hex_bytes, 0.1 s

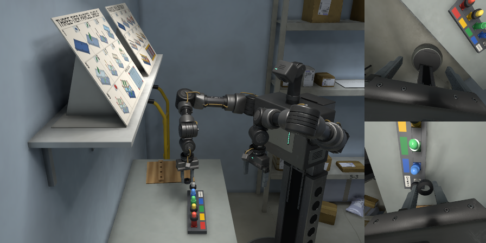R 19 926 1476, 0 100 0, -97 0 -25, 37. L 316 774 1249, 0 100 0, -50 0 87, 110. Base. Camera 1060, 0 37 93, 100 1 0

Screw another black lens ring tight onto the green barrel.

8F580B7FB8017FC71EB7D800800800800800800000800800800
